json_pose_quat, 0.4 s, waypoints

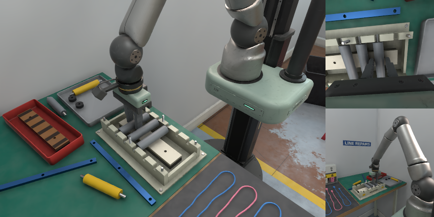R 490 -56 48, 0 0 -100, 1 -100 0, 29. Base. Camera 786 392 539, -52 -57 -64, -73 68 -1
{"arm": {"position": [0.490, -0.056, 0.048], "rotation": [0.000, 1.000, 0.007, 0.000], "gripper": 0.029}, "base": [0.000, 0.000, 0.000]}

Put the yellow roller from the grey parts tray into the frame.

{"arm": {"position": [0.490, -0.070, 0.071], "rotation": [-0.001, 1.000, 0.008, 0.002]}, "base": [0.000, 0.000, 0.001]}
